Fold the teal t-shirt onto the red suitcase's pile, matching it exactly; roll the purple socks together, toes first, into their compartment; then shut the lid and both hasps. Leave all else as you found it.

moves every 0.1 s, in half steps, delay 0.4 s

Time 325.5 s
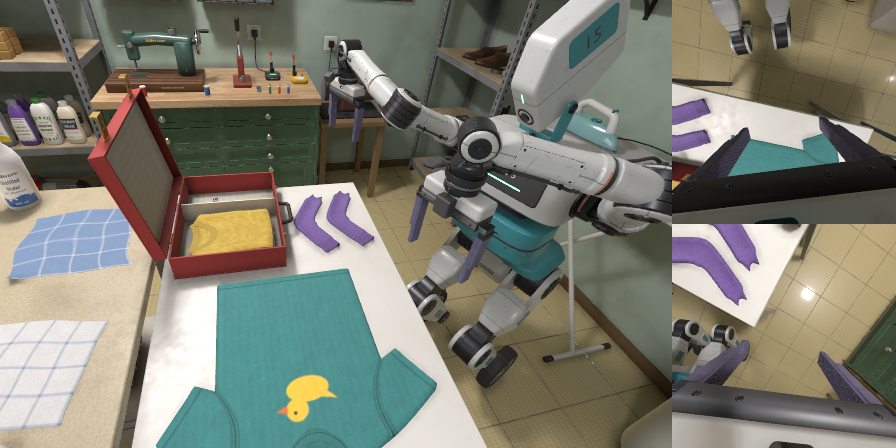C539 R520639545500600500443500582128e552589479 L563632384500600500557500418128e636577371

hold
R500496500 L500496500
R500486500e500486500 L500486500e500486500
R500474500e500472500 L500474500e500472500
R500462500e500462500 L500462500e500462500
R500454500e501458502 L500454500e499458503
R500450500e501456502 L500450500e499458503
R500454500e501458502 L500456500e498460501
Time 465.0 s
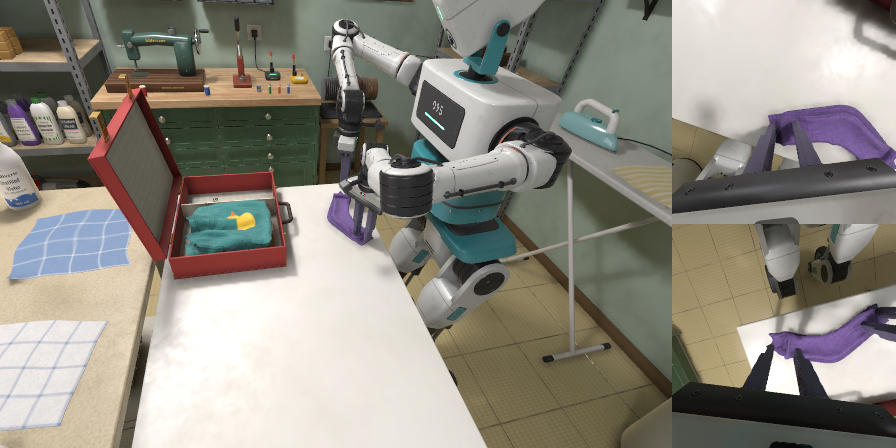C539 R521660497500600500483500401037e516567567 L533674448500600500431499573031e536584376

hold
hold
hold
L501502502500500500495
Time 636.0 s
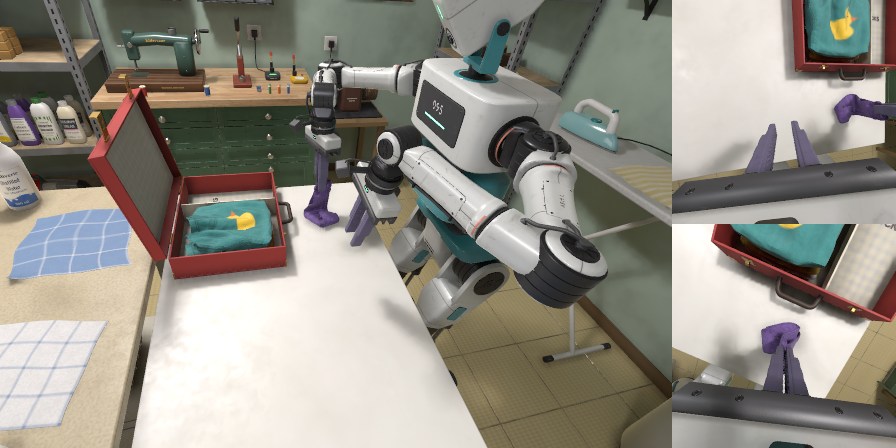C539 R502650472501600494452506588004e506593552 L521637403480596519471475593028e581585334

R528520472510480506500 L503496473499508503500
R526520476510480506500 L501498474499508503500
R521518481510482506500 L500500477499506503500
R518518483507488505500 L501500486499504503500
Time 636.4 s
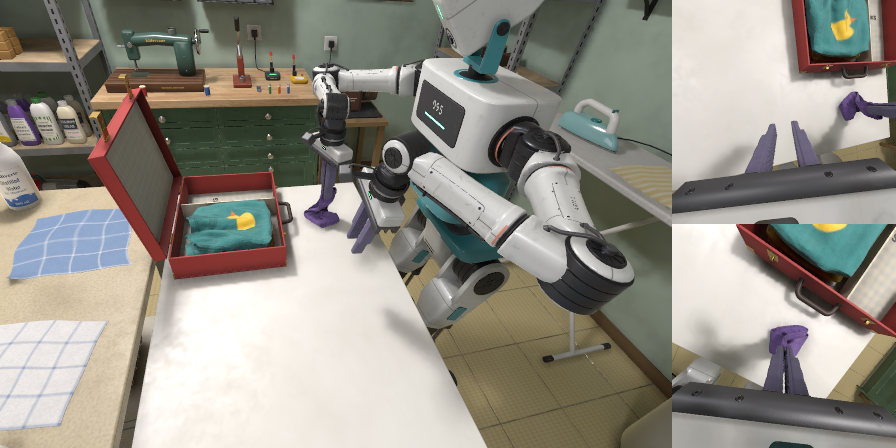C539 R507653465496600502441496580004e503593540 L521636397479596520477475594028e588585331

R516520484504492502500
R514522488502492503500
R514520488502494503500
R514520488504494502500
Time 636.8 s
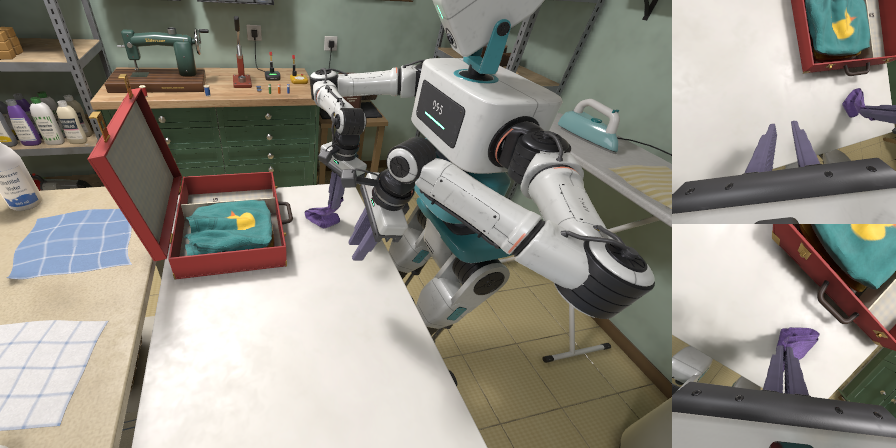C539 R512657460491599508430488571004e501594528 L522636391478595521483475595028e593585330

R512522489504494502500
R511524491501494502500
R510524494501494502500
R509524495504492502500
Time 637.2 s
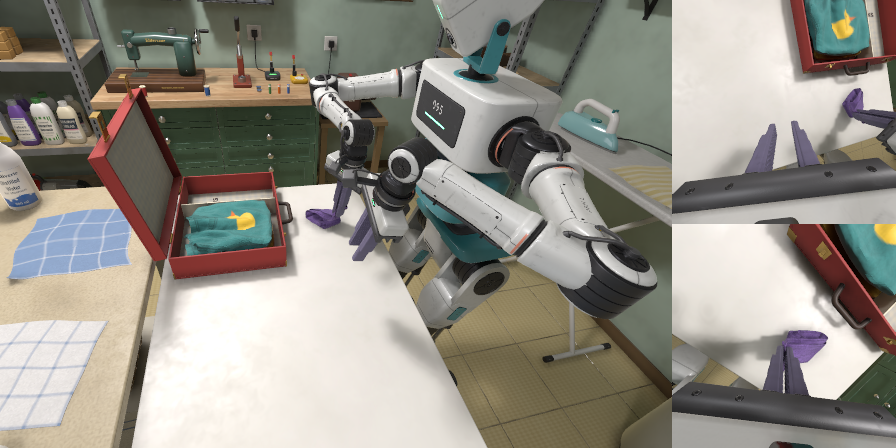C539 R515662457488599510428484567004e501596523 L522636391478595521483475595028e594585330

R505524497504494502500
R503514501501496502500
R501504502e499494498
R500500500
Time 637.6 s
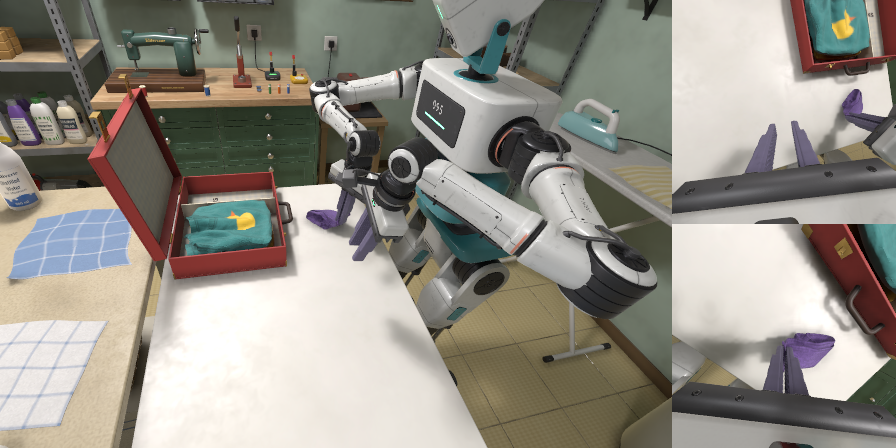C539 R518667455486598511425482563004e502599519 L522636391478595521483475595028e594585330

hold
hold
hold
R498490504499500498500
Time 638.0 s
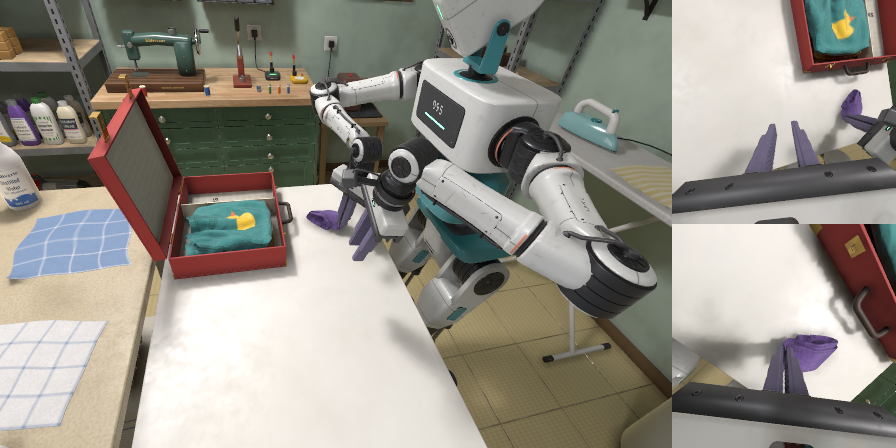C539 R518670455485598512423480561004e502599517 L522636391478595521483475595028e594585330

R494480506495500496500
R492476507494500494500
R494476506496498493500
R496478505497498495500
R498480504495498496500
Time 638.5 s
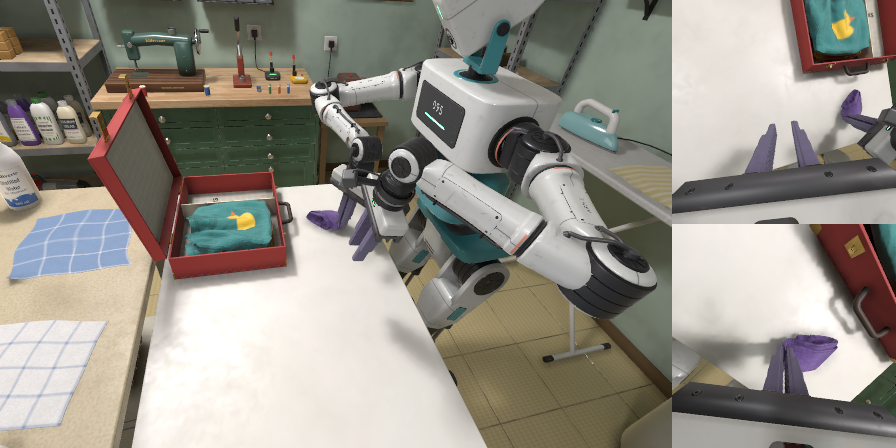C539 R518669455485598512423481561004e502599518 L522636391478595521483475595028e594585330

R499480503498500497500
R498480501
R497482499
R498484501
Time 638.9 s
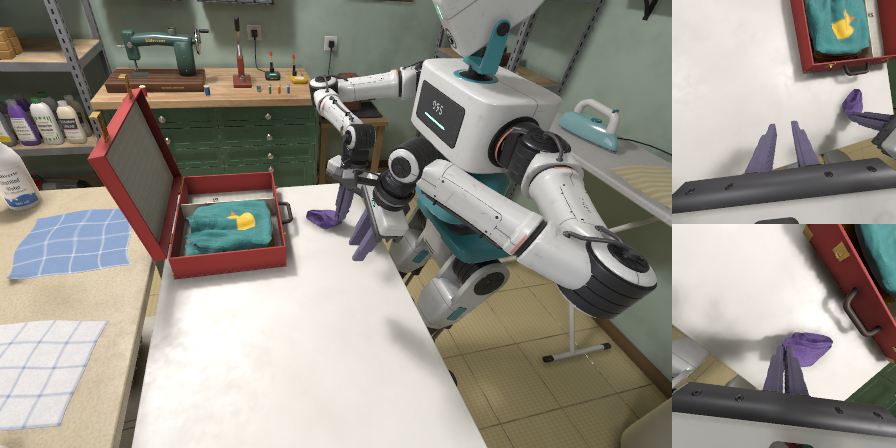C539 R517664456489599508422487562004e501597523 L522636391478595521483475595028e594585330

R498484501
R498484501
R500486500
R500486500
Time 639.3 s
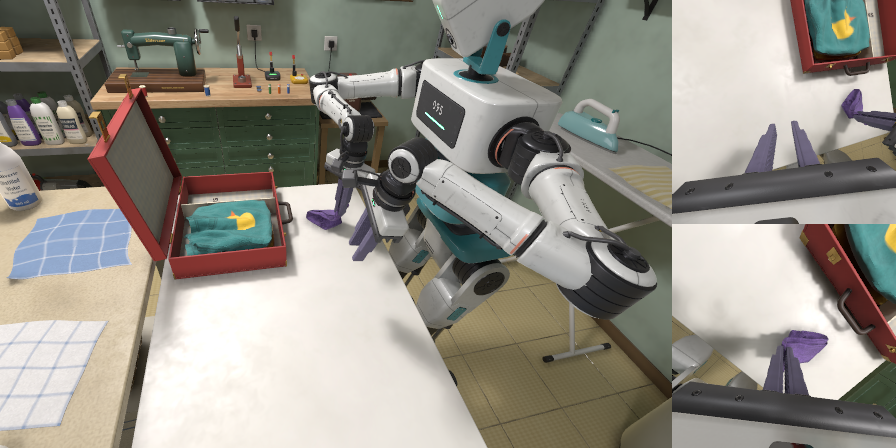C539 R516659457491599507422489562004e501595524 L522636391478595521483475595028e594585330

hold
hold
hold
hold
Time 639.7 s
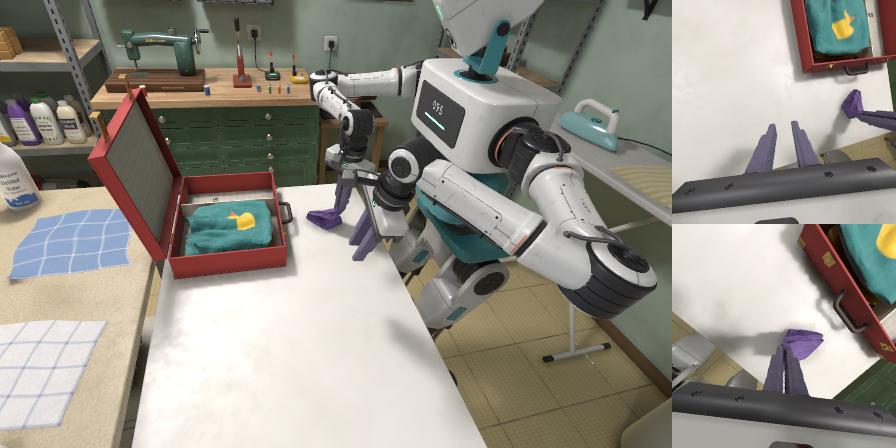C539 R516656457491599507422489562004e501593524 L522636391478595521483475595028e594585330

R504496495
R509492492
R511488491
R511488491
R511490491e499486489
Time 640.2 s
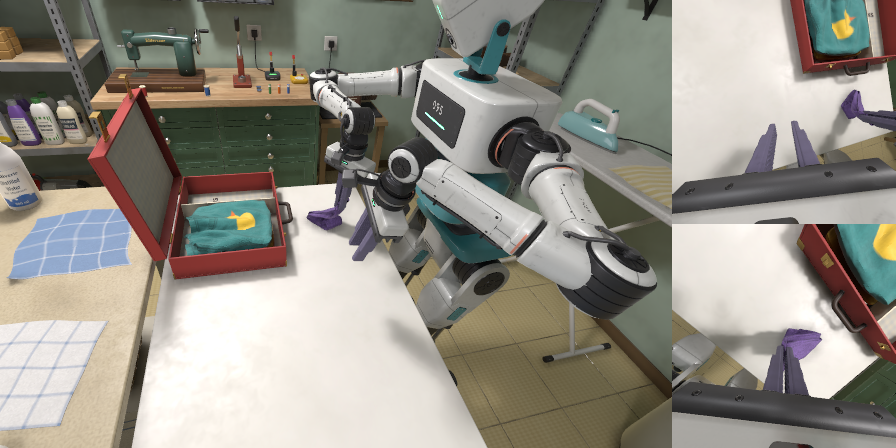C539 R516655457491599507422489562004e501592524 L522636391478595521483475595028e594585330

R511490491e499480489
R511490491e499476489
R512492493e499474489
R507494496
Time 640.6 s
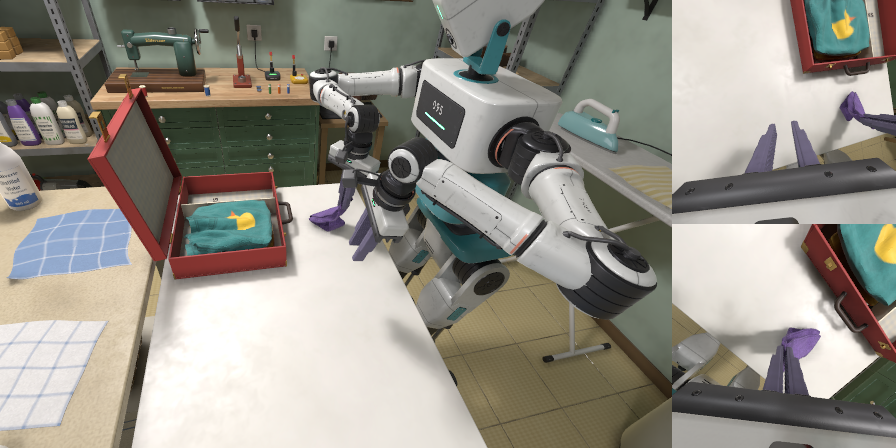C539 R519652455491599507422489562004e501592522 L522636391478595521483475595028e594585330

hold
hold
hold
hold
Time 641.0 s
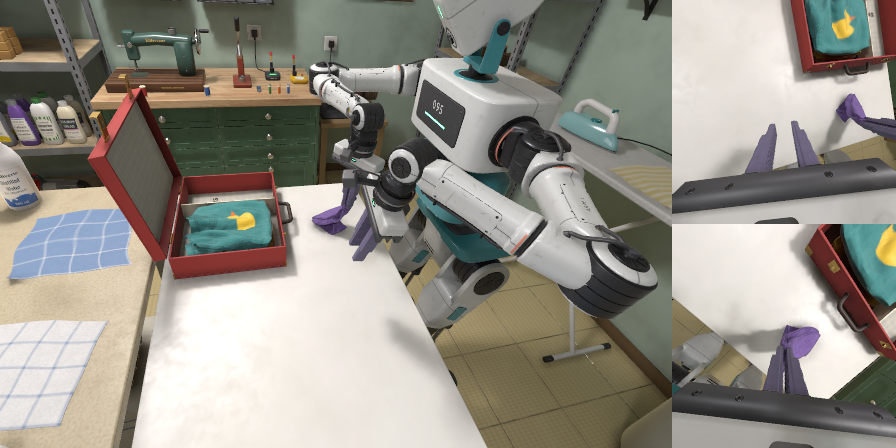C539 R521651453491599507422488562004e500586519 L522636391478595521483475595028e594585330

hold
R487496510496504498500 L499500503499498498500
R474492519494512497500 L499500505501494497500
R471492526494514497500 L499502510501494497500
R473494525495514499500 L500504512499494498500e486496503
R475496526496514498500 L500504512499494498500e486494503
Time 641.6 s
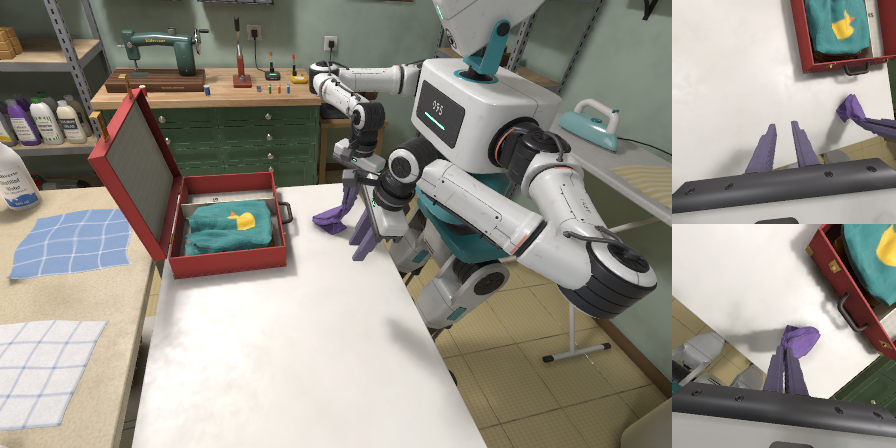C539 R521650453491599507422489562004e500586519 L522636391478595521483475595028e594585330

R475498526495514496500 L498504513501494497500e484498504
R478498526494514497500 L499504514501494497500e482500505
R481500527494516497500 L498504517501494497500e483498503
R484502528491516496500 L499504519499494498500e481498506
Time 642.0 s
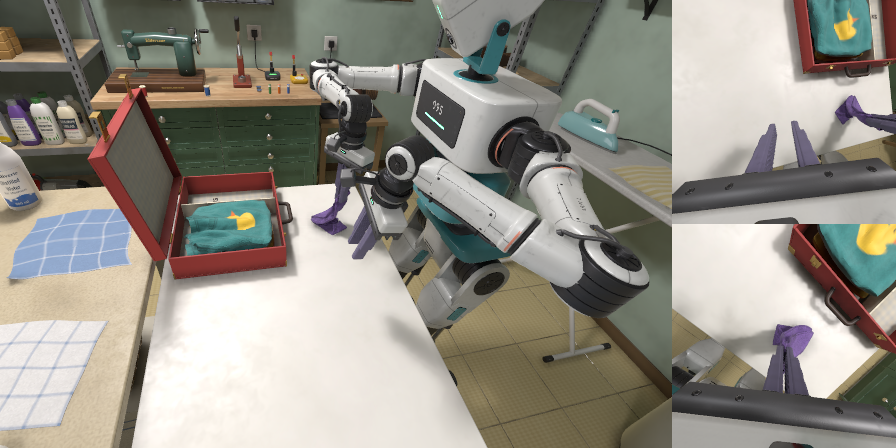C539 R515649458494600503428493569004e500586529 L521636393478596520479475595028e591585331

R484502528490516494500 L499504519499494498500
R484504528487516494500 L500506521501494497500
R484508528486516492500 L499508522501494497500
R484510528486516492500 L499508522501492497500
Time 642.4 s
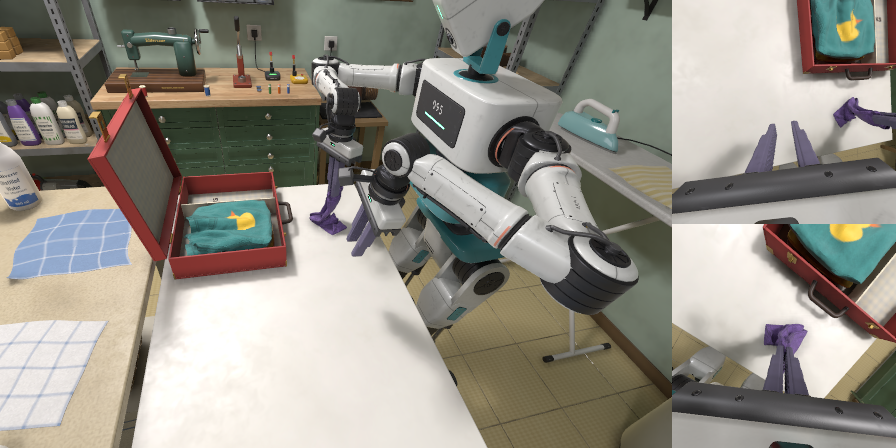C539 R510648464496600499437498577004e502587538 L521637396479596519474476593028e588584331

R485510530489516493500 L500508523500490496500
R486512531489518493500 L501508525500490496500
R486512529487518494500 L500510528500490496500
R488514528487516494500 L500512532500490496500
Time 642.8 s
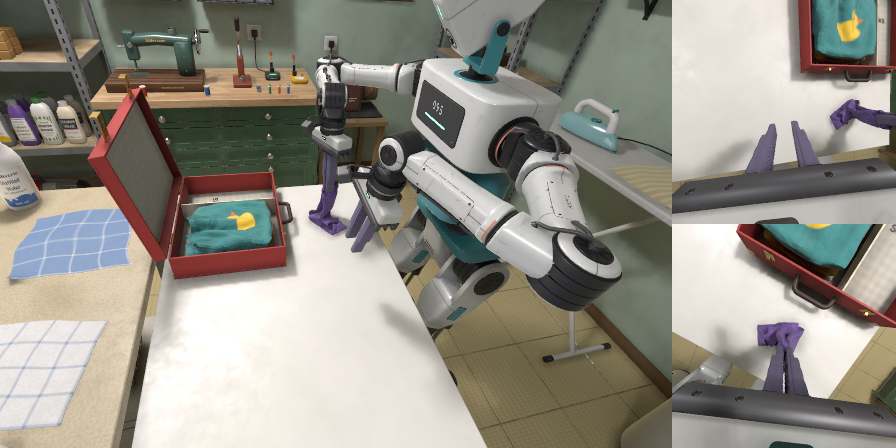C539 R507649470501599490446509584004e506590551 L521638401480596518469476592028e583585333

R488514528487516494500 L501512534499490494500
R490514527487516494500 L502514536499490494500
R492516526487516494500 L501516538500490496500
R493516525488514491500 L502516540500490496500
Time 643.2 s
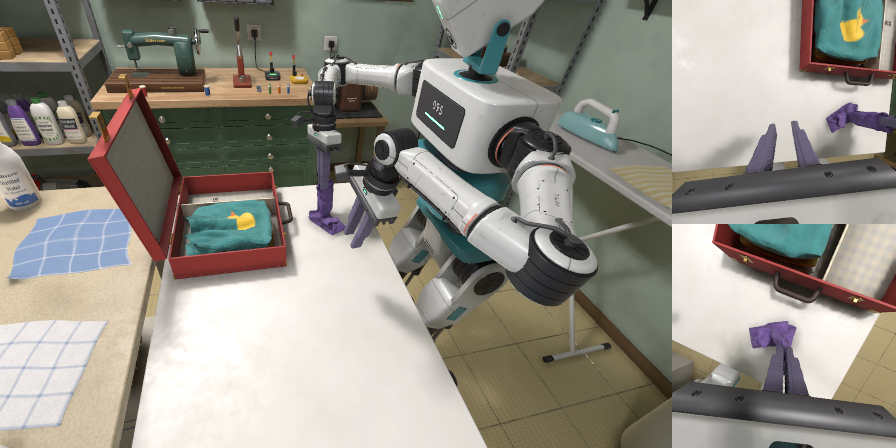C539 R503652476504598480458520589004e512592564 L521640406482597517461477589028e577585335

R495516524488514491500 L502516543500490496503
R496518521489512493500 L503518545500490496500
R496520521489512493500 L505520548500490496500
R496522521489512493500 L503522549500490496500
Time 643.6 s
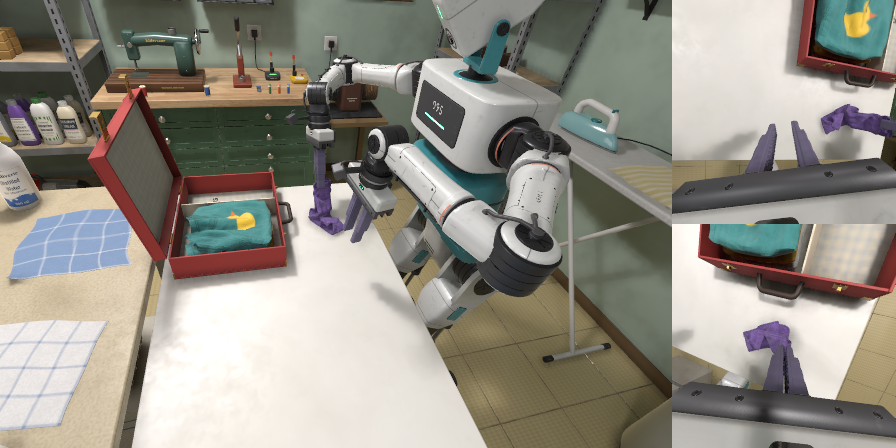C539 R501655482506595470470530591004e520594574 L521643414485598515454480586028e568586340

R496522521488512491500 L504522551501490495500
R496524521488512491500 L505522553501490495500e459506542
R497526518489512493500 L503522554500490496500
R498526517489512493500 L502522556500490496500
